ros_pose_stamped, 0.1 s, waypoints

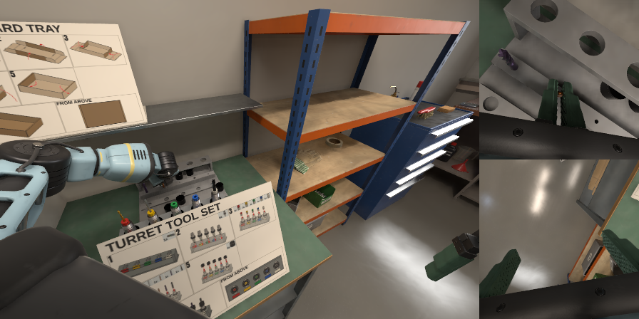R 319 -279 303, 0 1 -100, 17 99 1, 110. L 531 560 63, 22 54 -81, 93 -36 1, 7. Base. Camera 117 30 603, 76 28 -58, 34 -94 0
right_pose: {position: {x: 0.3193, y: -0.2795, z: 0.3030}, orientation: {x: -0.085, y: -0.996, z: -0.005, w: 0.002}}
right_gripper: {position: 0.1100}
left_pose: {position: {x: 0.5314, y: 0.5603, z: 0.0628}, orientation: {x: -0.785, y: -0.537, z: -0.256, w: 0.171}}
left_gripper: {position: 0.0067}
base: {forward: 0.0000, left: 0.0000, turn_left: 0.000}

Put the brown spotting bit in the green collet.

right_pose: {position: {x: 0.3186, y: -0.2799, z: 0.3026}, orientation: {x: -0.085, y: -0.996, z: -0.004, w: -0.005}}
left_pose: {position: {x: 0.5315, y: 0.5603, z: 0.0776}, orientation: {x: -0.784, y: -0.539, z: -0.256, w: 0.169}}
left_gripper: {position: 0.0003}
base: {forward: 0.0002, left: 0.0004, turn_left: -0.001}
